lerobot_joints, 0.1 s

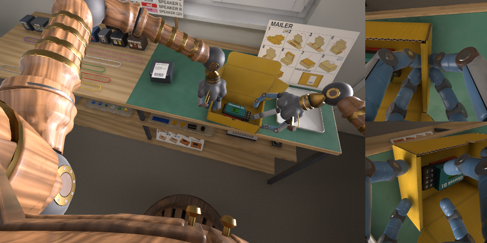R joints 69 65 -97 105 94 -66 -9, 631 -213 842, 5 61 -79, 76 49 43, 79, tips 0 -50 179, 49 0 179, 0 49 179, -50 0 179. L joints 24 96 -118 102 88 -55 27, 647 17 825, 5 -10 -99, -64 76 -11, 13, tips 0 17 176, 16 -1 176, 1 -16 176, -16 1 176. Torso joints 304. Base. Camera 103 16 1533, 50 14 -86, 26 -97 0
{"right_j1.pos": 69.4, "right_j2.pos": 64.9, "right_j3.pos": -97.2, "right_j4.pos": 105.1, "right_j5.pos": 93.6, "right_j6.pos": -65.7, "right_j7.pos": -9.1, "right_grip.pos": 41, "right_thumb_x.pos": 0.0, "right_thumb_y.pos": -49.7, "right_thumb_z.pos": 179.0, "right_index_x.pos": 49.4, "right_index_y.pos": 0.4, "right_index_z.pos": 178.5, "right_middle_x.pos": -0.3, "right_middle_y.pos": 49.4, "right_middle_z.pos": 178.6, "right_ring_x.pos": -50.2, "right_ring_y.pos": -0.2, "right_ring_z.pos": 178.9, "left_j1.pos": 24.2, "left_j2.pos": 95.6, "left_j3.pos": -118.1, "left_j4.pos": 101.9, "left_j5.pos": 88.3, "left_j6.pos": -54.8, "left_j7.pos": 27.4, "left_grip.pos": 7, "left_thumb_x.pos": 0.0, "left_thumb_y.pos": 17.0, "left_thumb_z.pos": 176.5, "left_index_x.pos": 16.3, "left_index_y.pos": -0.5, "left_index_z.pos": 175.8, "left_middle_x.pos": 1.4, "left_middle_y.pos": -15.6, "left_middle_z.pos": 176.1, "left_ring_x.pos": -15.9, "left_ring_y.pos": 1.5, "left_ring_z.pos": 175.5, "t1.pos": 303.7, "forward.pos": 0.0, "left.pos": 0.0, "turn_left.pos": 0.0}

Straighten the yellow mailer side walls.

{"right_j1.pos": 66.0, "right_j2.pos": 64.6, "right_j3.pos": -96.4, "right_j4.pos": 101.7, "right_j5.pos": 95.2, "right_j6.pos": -66.1, "right_j7.pos": -12.3, "right_grip.pos": 41, "right_thumb_x.pos": 0.0, "right_thumb_y.pos": -49.5, "right_thumb_z.pos": 178.1, "right_index_x.pos": 49.5, "right_index_y.pos": 0.4, "right_index_z.pos": 178.5, "right_middle_x.pos": -0.3, "right_middle_y.pos": 49.5, "right_middle_z.pos": 178.6, "right_ring_x.pos": -46.7, "right_ring_y.pos": 2.7, "right_ring_z.pos": 178.3, "left_j1.pos": 25.3, "left_j2.pos": 95.6, "left_j3.pos": -118.3, "left_j4.pos": 101.9, "left_j5.pos": 88.1, "left_j6.pos": -54.7, "left_j7.pos": 28.8, "left_grip.pos": 0, "left_thumb_x.pos": 0.0, "left_thumb_y.pos": 6.2, "left_thumb_z.pos": 170.5, "left_index_x.pos": 1.4, "left_index_y.pos": 4.4, "left_index_z.pos": 166.8, "left_middle_x.pos": -1.5, "left_middle_y.pos": -0.3, "left_middle_z.pos": 167.1, "left_ring_x.pos": -2.9, "left_ring_y.pos": -3.6, "left_ring_z.pos": 168.5, "t1.pos": 309.1, "forward.pos": 0.0, "left.pos": 0.1, "turn_left.pos": 0.0}
